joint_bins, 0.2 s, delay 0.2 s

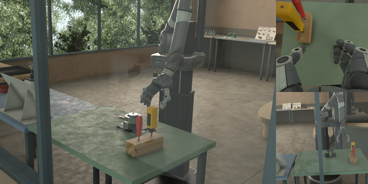R joints -47 35 -19 135 62 -22 89, 522 121 994, 52 -19 -83, -32 -95 1, 94, tips 0 -65 176, 30 53 178, 0 52 178, -30 53 178. Torso joints 916. Camera 2114 914 1529, -84 -47 -26, -49 87 2

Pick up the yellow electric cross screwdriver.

110 145 122 109 161 105 127 114 128 133 128 128 128 128 128 128 128 128 128 128 128
